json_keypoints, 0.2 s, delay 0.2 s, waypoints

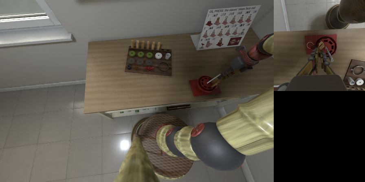R 483 -261 174, 0 0 -100, -34 94 0, 6. Base. Camera 30 202 779, 35 8 -93, 23 -97 0
{"arm": {"points": [482.3, -260.8, 293.7, 487.1, -272.7, 173.7, 478.2, -248.4, 173.7]}, "base": [0.0, 0.0, 0.000]}

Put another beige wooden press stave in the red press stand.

{"arm": {"points": [482.1, -260.8, 279.7, 486.1, -269.9, 159.7, 479.2, -251.2, 159.7]}, "base": [-0.3, 0.3, 0.001]}
